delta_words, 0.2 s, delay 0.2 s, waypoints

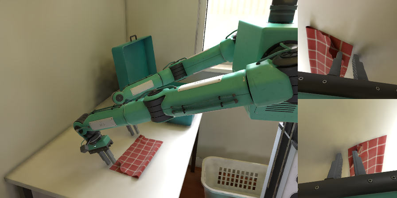R -72 654 1060, 42 88 -23, 85 -47 -23, 23. L -167 657 819, 48 87 -7, -81 48 33, 23. Base. Camera 1443, 0 40 92, 100 -1 0

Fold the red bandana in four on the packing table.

R right 1 up 3 tipaway 0 open 21 L left 3 up 1 away 1 tipaway 0 open 21 B500500500
